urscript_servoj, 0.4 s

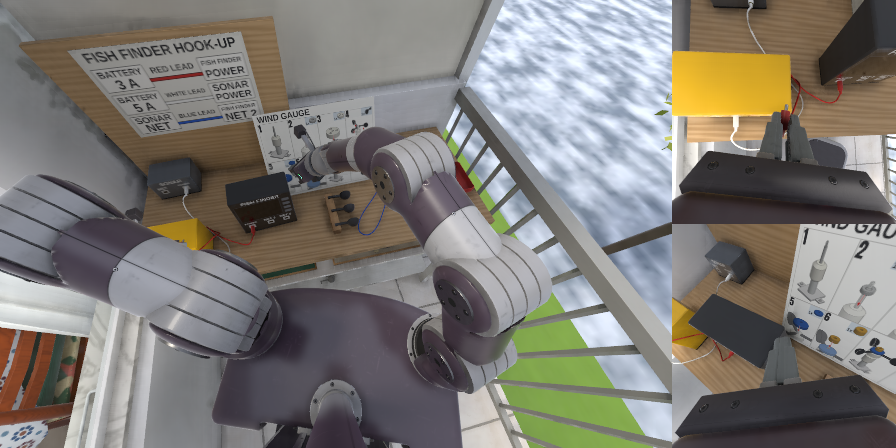R joints -34 23 46 66 83 19 78, 503 198 227, 35 62 -70, 87 -49 1, 0. L joints 76 -15 70 96 -120 -32 -119, 233 470 179, 48 7 -87, 17 -99 1, 12. Torso joints 755. Base. Camera 7 9 813, 49 6 -87, 12 -99 0
servoj([-0.5969, 0.3992, 0.8022, 1.1529, 1.4534, 0.3251, 1.3529]) # right
rq_move(255) # right
servoj([1.3321, -0.2577, 1.2205, 1.6685, -2.1013, -0.5505, -2.0804]) # left
rq_move(223) # left
set_torso([0.755])
set_base([0.000, 0.000, 0.0000])

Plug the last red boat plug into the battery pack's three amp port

servoj([-0.5966, 0.3980, 0.8036, 1.1526, 1.4547, 0.3243, 1.3516]) # right
servoj([1.5862, -0.0166, 1.2462, 1.4242, -2.1203, -0.5892, -2.2080]) # left
rq_move(255) # left
